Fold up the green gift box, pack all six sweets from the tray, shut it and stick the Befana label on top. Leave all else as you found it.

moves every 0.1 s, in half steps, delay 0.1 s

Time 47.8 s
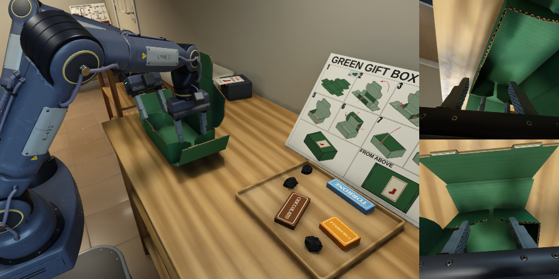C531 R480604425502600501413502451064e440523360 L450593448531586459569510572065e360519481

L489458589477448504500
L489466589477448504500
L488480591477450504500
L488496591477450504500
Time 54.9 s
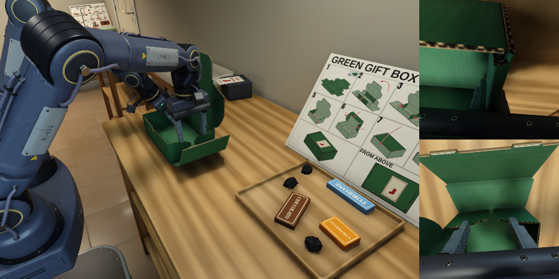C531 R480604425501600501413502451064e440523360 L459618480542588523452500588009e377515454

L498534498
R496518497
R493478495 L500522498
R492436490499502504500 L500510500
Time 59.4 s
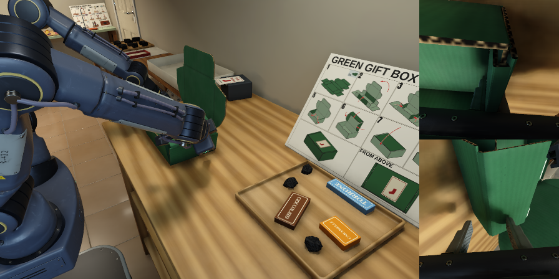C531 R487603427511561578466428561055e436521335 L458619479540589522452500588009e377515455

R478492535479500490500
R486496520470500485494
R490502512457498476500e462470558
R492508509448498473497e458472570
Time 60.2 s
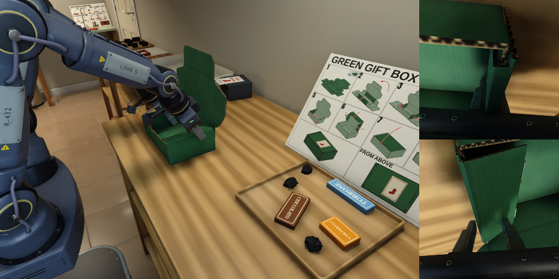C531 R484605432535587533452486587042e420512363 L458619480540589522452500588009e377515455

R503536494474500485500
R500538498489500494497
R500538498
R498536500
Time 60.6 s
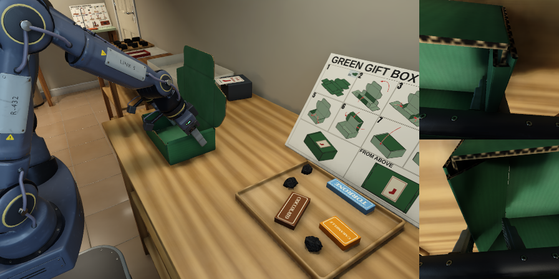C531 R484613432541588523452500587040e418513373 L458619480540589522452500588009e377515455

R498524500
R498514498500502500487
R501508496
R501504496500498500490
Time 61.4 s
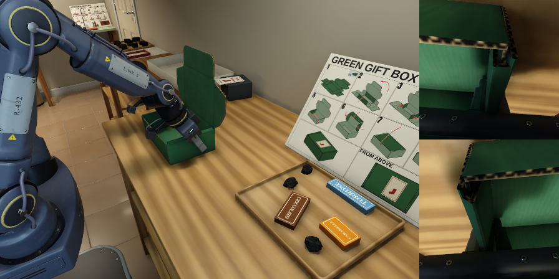C531 R486617430542588523452500588015e419514374 L458619480540589522452500588009e377515455

R498500498500500500500
hold
hold
R498498502500500500497
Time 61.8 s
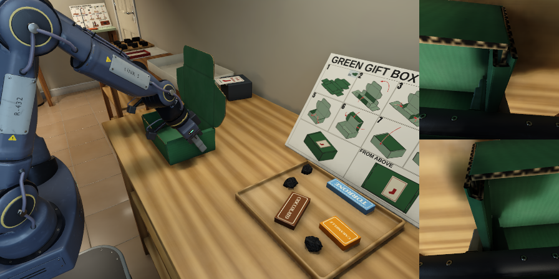C531 R486617429541588523452500588010e420514374 L458619480540589522452500588009e377515455

hold
hold
hold
hold
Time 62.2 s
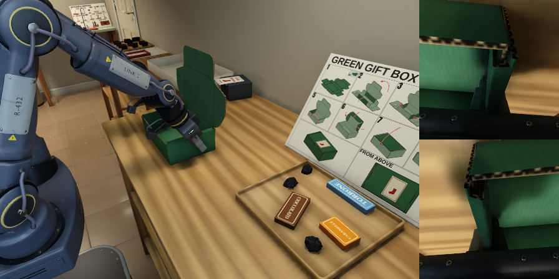C531 R486617429541588523452500588009e420514374 L458619480540589522452500588009e377515455

hold
hold
R498510502
R498520502
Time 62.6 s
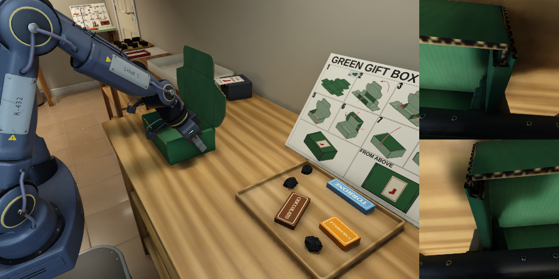C531 R486617429541588523452500588009e420514374 L458619480540589522452500588009e377515455

R498528502
R496536501
R496534501
R496534501500500502515 L502508498501500496515
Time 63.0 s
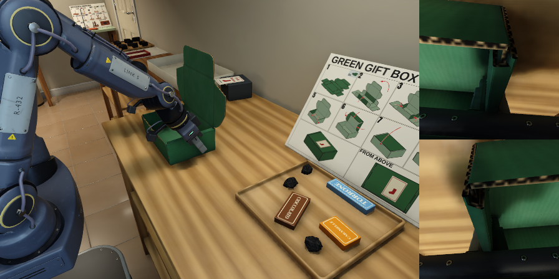C531 R486618429542588523452500588009e420514375 L458619480540589522452500588009e377515455

L502516498
R496530501 L502524500
R498526500 L502526500504500499500
R500526498497500495500 L500526502506500501500
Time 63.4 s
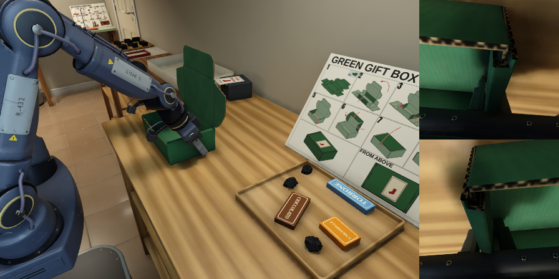C531 R486619429540589523452499588024e422515374 L458619479540589522452500588024e377516456

R503524494492500490500 L499526506510500502500
R505524495490500488500 L499524508514500500500
R505524497 L501524508512500500500
R502516498 L499516504
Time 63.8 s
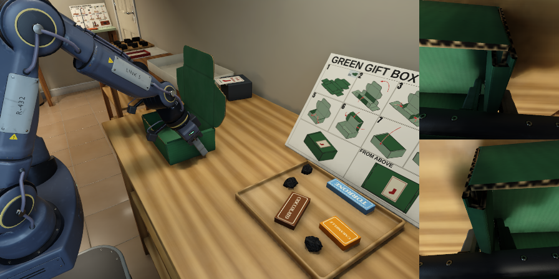C531 R486619428541589518451505587024e420515377 L458619480537589525453495588025e379516453

R493476495503502496500 L492476497501498496500
R481430491504502499500 L482430489497498495500
R473392489508502499500 L477390482495500495500
R467384482508500503500 L467382480492500497500
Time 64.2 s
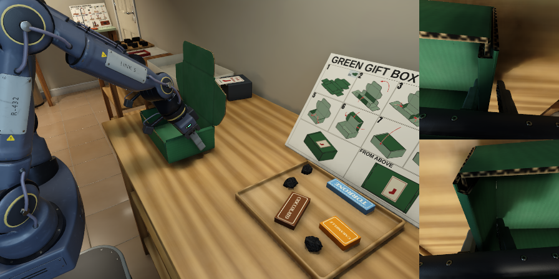C531 R482607427540590520452502588024e415511367 L455607478538590523452498588024e368511455

R456406460503500507500 L442406484494500501500
R446434434497500508500 L413434489495500507500
R435448416494500511500 L392448492494498511500
R433456403490502512500 L381456498493498515500
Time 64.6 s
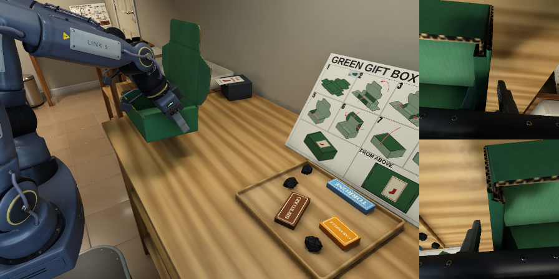C531 R470590418534592521451498587030e407507347 L440590473535592518453501588030e347507458

R440460388489502514500 L370460510493498517500
R498498500500500500500 L498498500500500500500
R518510513502500498500 L523510508500500498500
R521510510502500498500
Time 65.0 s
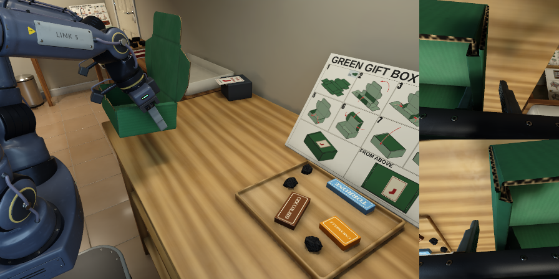C531 R462586414532593518451500587027e404507340 L432586468531593517452500588027e339507459

R511504498 L504504511498502498500
hold
hold
L497500508
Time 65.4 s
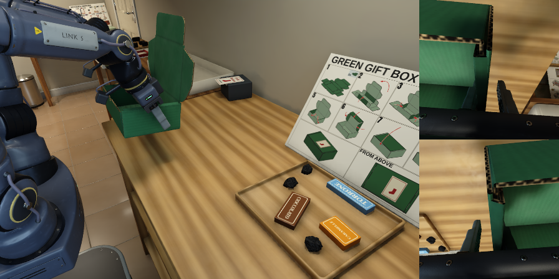C531 R463587415532593519451500587026e405507341 L433587469532593517453501588026e340507459

hold
hold
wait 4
R530514505502500498500 L521512520501500496500
R553526519503500494500 L547526534503500494500
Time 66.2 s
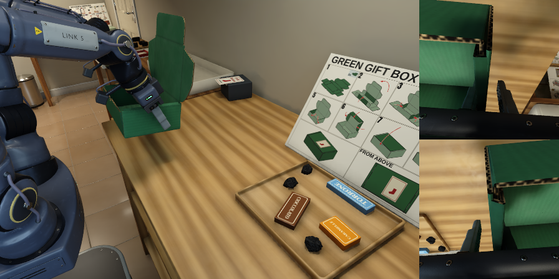C531 R464588415533593519451499587026e405507343 L435587469534593517453501588026e342507459

R567532526503500492500 L558534540503500494500
R565532525505500493500 L556532540503500492500
R561536523505500493500 L552536537504500490500
R555540520505500493500 L549540535503500492500
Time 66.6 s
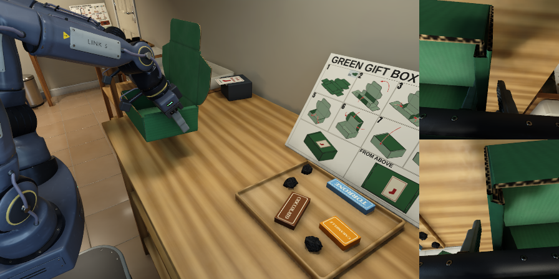C531 R477595422537590522451499587026e411508355 L448595476538591519453501588026e355508457

R546548516503500494500 L539548531503500494500
R539558511503500496500 L530556527
R531566507503500496500 L523564522501500496500
R526566504 L517566517501500496500
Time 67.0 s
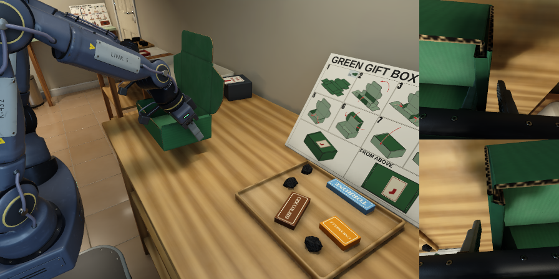C531 R485607426540589523451499587025e417511365 L456606480540589521453501588026e367511457

R516554499 L508554514
R509536495 L500536510500500498500
R503526492 L495528507
R503524492 L495524507
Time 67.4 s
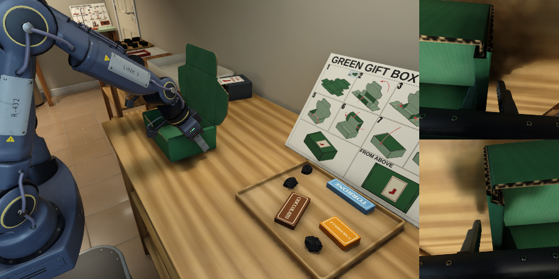C531 R487615427541588523451499587026e420513371 L457615481541588521453501588026e373514457

R503516492 L495516507
R504510490500500500500
hold
hold
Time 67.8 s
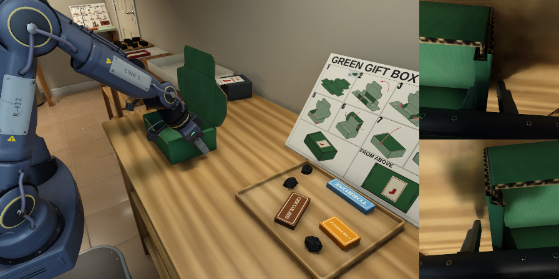C531 R487617427541588524451499587026e420514372 L457617481542588521453501588026e374514456

R500504498500500500482 L498504502500498500483
R497502506498502500500 L501502496502498500500
R497500506 L503502496
R497498504
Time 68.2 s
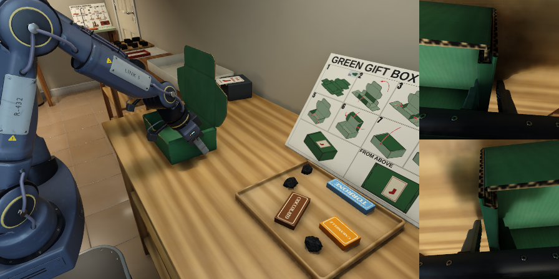C531 R486617429541588523452500587020e420514374 L458617480541588522452500588010e375514455

L498500502
L495500505500498500497
L495506505
R501500492502500502497 L495510505
R501508494 L495514507
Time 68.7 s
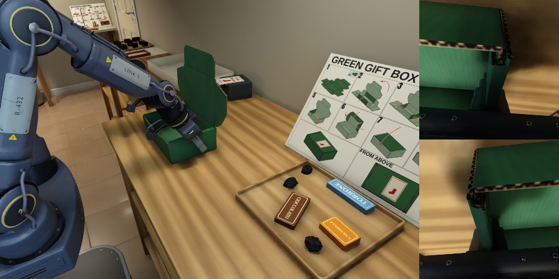C531 R486617429541588522452500587009e420514374 L458617480541588522452500588009e376514455

R501518492 L495518507
R501528494
R501536492
R501540492500500502504
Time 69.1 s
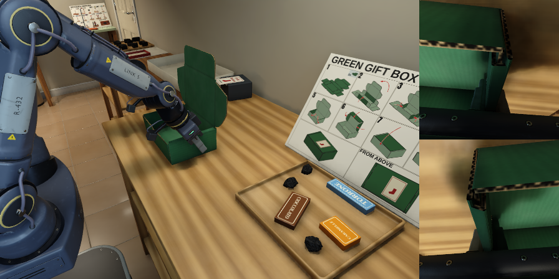C531 R486617429542588523452500588009e420514375 L458617480541588522452500588009e376515455

R501544492
hold
R501540492
hold
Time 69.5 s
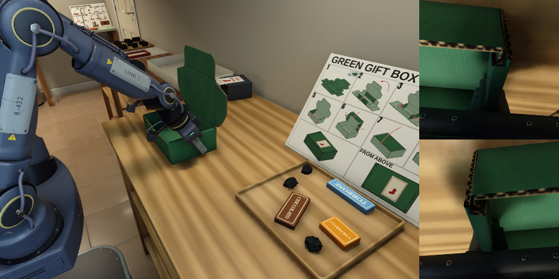C531 R486619429541588523452500588010e421515375 L458617480541588522452500588009e376515455

R503534494
R503522494
R503510494
R503508494
hold
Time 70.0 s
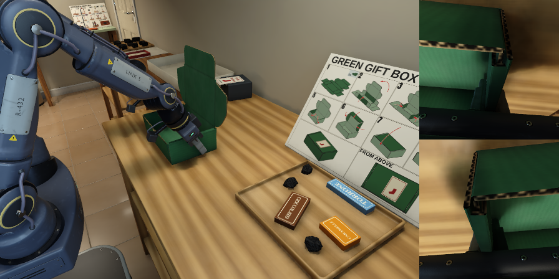C531 R486619429540589523452500588009e420515375 L458617480542588522452500588009e376515454

hold
R503512494500500498525 L493524507500500500525
R503516494 L493528507
R503522494498500498500 L493534507502500502500
R503528492496500497500 L499528508504500503500
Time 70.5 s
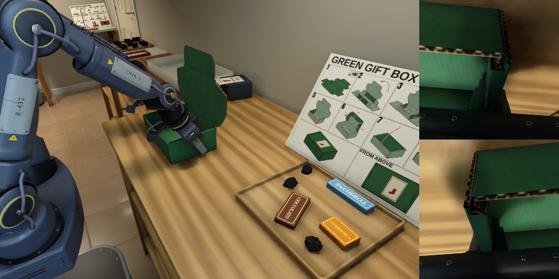C531 R486619429540589523452500588012e421515375 L458619480541588523452500587018e377515454

R506530491493500495500 L496530510507500505500
R506528489491500492500 L498530512511500504500
R508528491493498491500 L500528512
R505524493499500494500 L500524510
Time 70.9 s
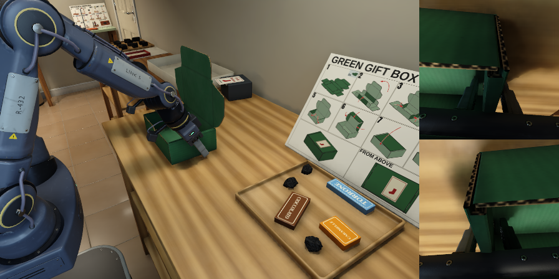C531 R486619428541589518452505587035e420515378 L457619480537589526452495587034e378515452

R505512497505500497500 L503512507499500494500
R502496498510500500500 L504496503495500491500
R502476500510500500500 L506476503495500491500
R502464500 L504464501497500491500
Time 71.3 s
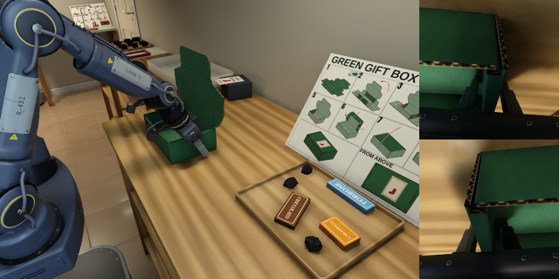C531 R486619428540589519452503588034e420515376 L457619480538589524451497587034e377515454

R498470502505498497500 L500470498
R498486500
R500498500502500500500
hold
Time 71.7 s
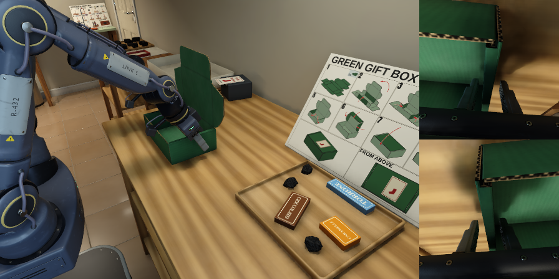C531 R487614428541588523451500587034e419513371 L458614480541588523451500587034e373513455

R498500500
L498498500
hold
L498500502
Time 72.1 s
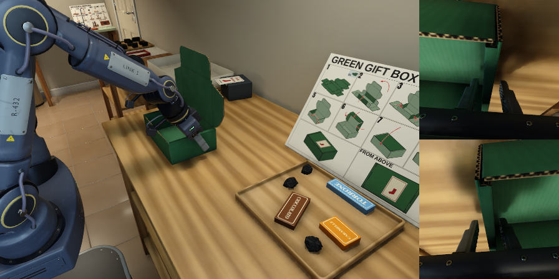C531 R487614428540589523452499588034e419513371 L458613481541588523451500587034e373513455

R498500498 L498500502
hold
hold
hold
R498518502496500497500 L487464494500500502500
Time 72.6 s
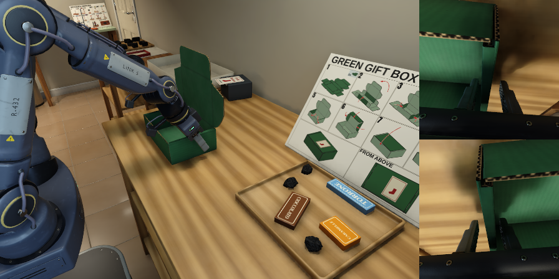C531 R487614428540589523452499588034e419513371 L458614481541588523451500587034e373513455

R498536502493500495500 L478428488497502506500
R496538499491500492500 L470414485497502506500
R501532496493500495500 L462422485497500506500
R501530494492500497500 L444438486497500508500
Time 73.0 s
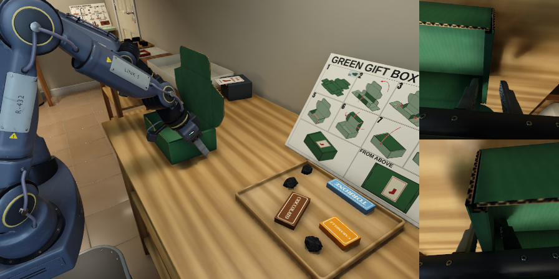C531 R487619429544588519452505587034e418515378 L453600479539590521452500588034e360509456

R501532494 L427456489497500508500
R501530496497502495500 L417468490496500510500
L413468489494498511500
L415470489494498511500
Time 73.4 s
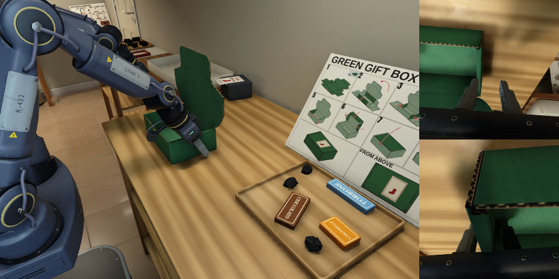C531 R486619428543589517451507587035e419515378 L437590476534592518452500588034e343507459

R500526498 L417468490494500511500
R500512500505502497500 L417468490494500511500
R499496504508502499500 L415468489494500511500
R499476504511502498500 L415468489496500510500
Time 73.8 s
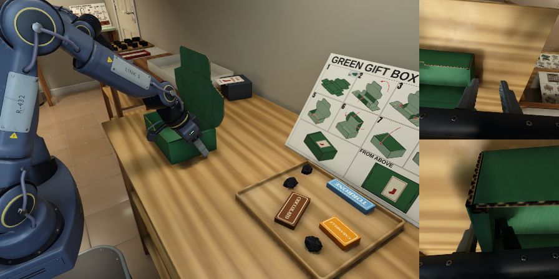C531 R486619428542589517451506587034e419515377 L421584474528595515452500588034e329508463

R499462506511500498500 L417468490497500508500
R498470502506500499500 L444478492
hold
hold
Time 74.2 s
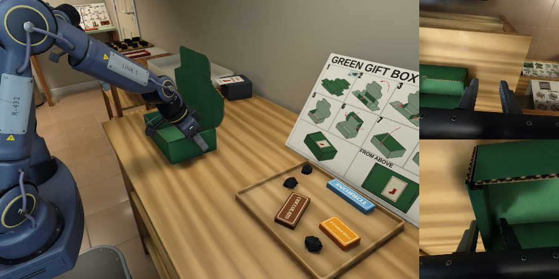C531 R486614429541588522452500588034e419513372 L405578473523596512452500588034e314513467

hold
hold
hold
R498498498
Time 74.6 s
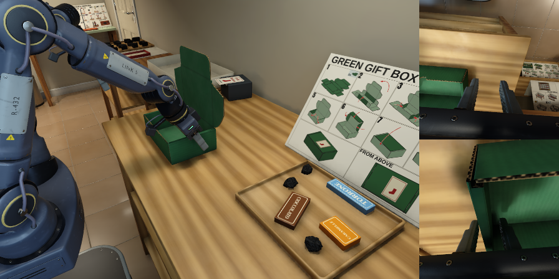C531 R486614429541588522452500588034e418513373 L405578473523597512452500588034e314513467

L499500496
hold
hold
hold
R486450489500500502500
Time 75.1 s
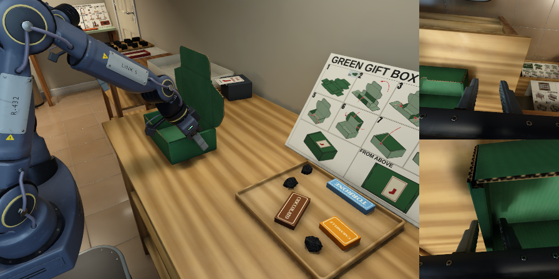C531 R486614429541588522452500588034e418513372 L405578473523597512452500588034e314513467

R469404478497500506500
R453394457497500508500
R442418437494500509500
R433438419494500511500
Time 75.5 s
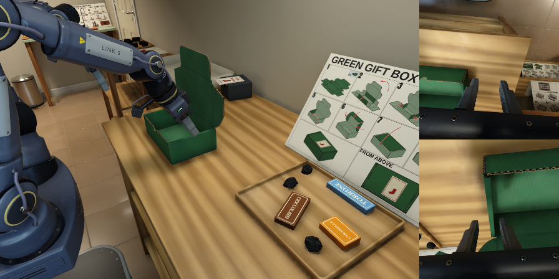C531 R477595421537591520452500588034e410507355 L405578472523597512452500588034e314513467

R425448408492500513500
R423456404491500515500
R419454403491500517500
R421456405491500515500
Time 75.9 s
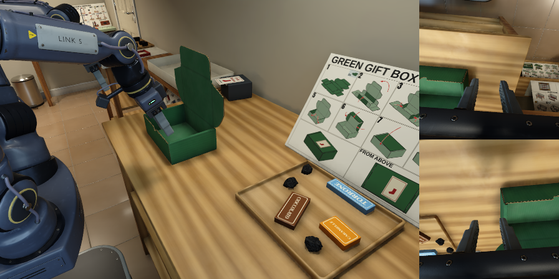C531 R462584402528595516452500587034e403508330 L405578472523597512452500588034e314513467

R426458408492500511500
R453474441495500507500
R481490479
hold
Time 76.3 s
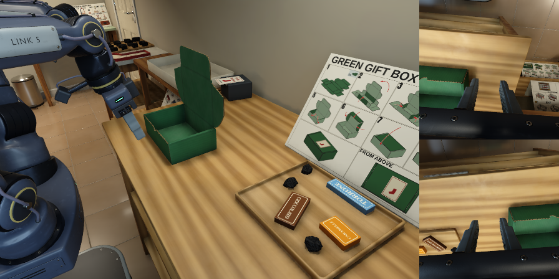C531 R451579389523596513451500587034e399513314 L405578472523597512452500588034e314513467

hold
hold
hold
B499497503
B496489513
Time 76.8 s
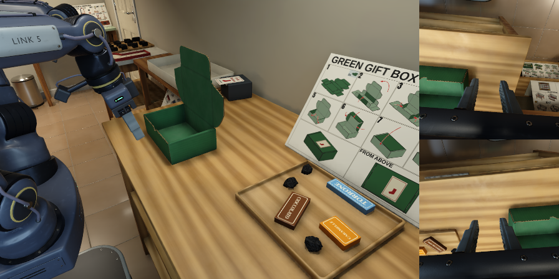C531 R451579390523597512451500587034e400513314 L405578472523597512452500588034e314513466

B491477527
B487465540
B484455551
B483447561
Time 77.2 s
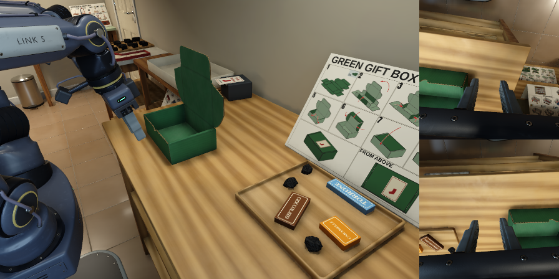C531 R453578387522597514444500583034e410513306 L399578465522597514444500583034e308513448

B481442567
B480439569
B480439569
B481441567
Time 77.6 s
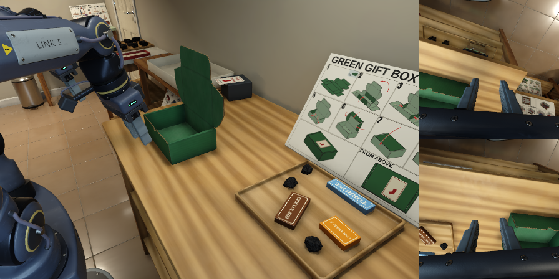C531 R457579382518597518429500570034e431513294 L389578448518597518429500570034e303513412

B483447561
B486456550
B488467539
B491478527
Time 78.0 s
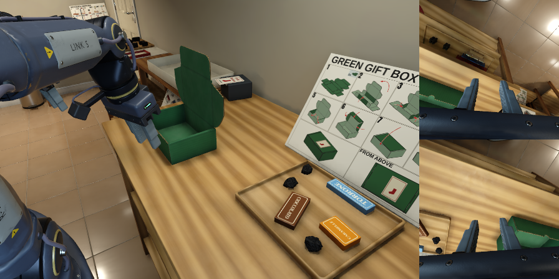C531 R461579378515597521419500558034e446513289 L384578433515597521419500559034e304513390

B496490512
hold
hold
hold
